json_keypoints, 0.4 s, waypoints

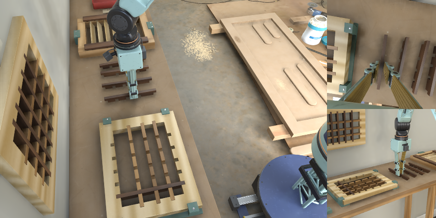R 821 -378 35, 0 0 -100, 3 -100 0, 20. Camera 861 376 825, -14 -62 -77, -98 21 1
{"arm": {"points": [821.0, -378.1, 154.7, 820.5, -357.8, 34.8, 821.9, -397.5, 34.7]}}

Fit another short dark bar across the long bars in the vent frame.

{"arm": {"points": [820.9, -378.1, 154.7, 820.9, -367.7, 34.8, 821.6, -387.7, 34.7]}}
